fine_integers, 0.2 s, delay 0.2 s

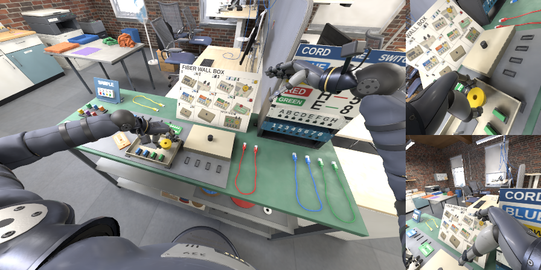R 586 -114 333, 12 75 -65, 95 11 30, 96, tips 15 -12 123, 21 106 124, 4 106 125, -13 107 122, -28 104 102. L 464 266 63, -1 -1 -100, -82 57 1, 43, tips 15 -17 124, 24 -76 125, 6 -75 125, -10 -43 56, -22 -42 51. Base. Camera 126 17 562, 64 14 -76, 21 -98 0
58629,-11433,33292,-15610,-20042,-10142,9600,1494,-1202,12307,2111,10563,12425,394,10632,12533,-1255,10667,12163,-2814,10436,10223,46350,26647,6294,14520,-27712,7,4334,1515,-1708,12424,2376,-7573,12535,604,-7512,12489,-974,-4303,5560,-2218,-4217,5093,0,0,0

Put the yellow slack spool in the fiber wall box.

58638,-11430,33291,-15608,-20042,-10143,9600,1492,-1200,12307,2113,10562,12425,393,10631,12533,-1256,10666,12164,-2815,10434,10224,46358,26622,4394,14502,-27681,-2,2863,1705,-4602,11707,2236,-6025,12222,586,-6155,12091,-986,-4236,5569,-2189,-4222,5105,-3,2,-4
